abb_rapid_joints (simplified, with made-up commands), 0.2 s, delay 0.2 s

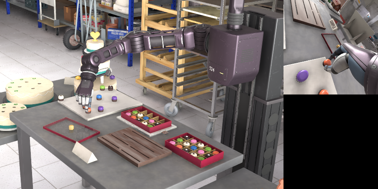R joints 77 47 -84 67 104 -52 -37, 605 -229 45, 0 0 -100, 67 75 0, 11, tips 12 22 104, 13 54 106, 5 36 60, -9 34 53, -18 33 48. Torso joints 644. Base. Camera 1372 1408 828, -49 -79 -37, -85 52 3
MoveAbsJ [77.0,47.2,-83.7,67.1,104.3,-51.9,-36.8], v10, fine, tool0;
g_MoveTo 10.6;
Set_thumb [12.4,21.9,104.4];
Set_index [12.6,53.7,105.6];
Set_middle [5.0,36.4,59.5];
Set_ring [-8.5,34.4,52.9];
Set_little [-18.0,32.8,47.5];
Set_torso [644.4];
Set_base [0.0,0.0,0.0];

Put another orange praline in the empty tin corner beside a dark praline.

MoveAbsJ [78.7,47.8,-83.5,68.9,103.7,-53.4,-34.8], v80, fine, tool0;
g_MoveTo 0.0;
Set_thumb [12.5,25.8,103.6];
Set_index [13.6,49.7,104.7];
Set_middle [4.9,36.3,60.1];
Set_ring [-8.6,34.6,52.9];
Set_little [-17.7,32.8,47.4];
